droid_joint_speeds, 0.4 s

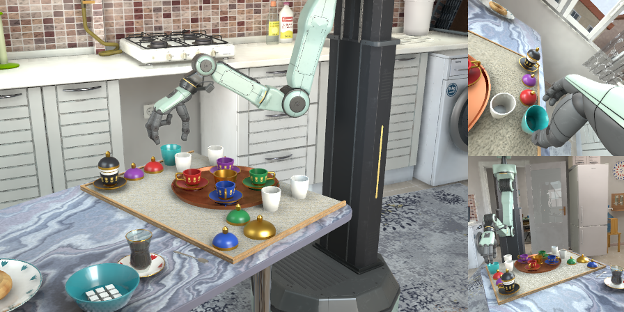R joints 19 7 114 5 -83 -7, 586 -134 100, 1 0 -100, 98 -19 1, 73, tips 19 10 149, 31 103 150, 8 102 150, -13 49 79. Torso joints 616. Base. Camera 1379 1518 671, -50 -80 -33, -85 53 0

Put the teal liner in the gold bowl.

[0.00, -0.01, -0.03, 0.00, 0.04, -0.01, 0.36, 0.000, 0.000, 0.000, 0.000, 0.000, 0.000, 0.000, 0.000, 0.000, 0.000, 0.000, 0.000, 0.000, 0.000, 0.000, 0.000]
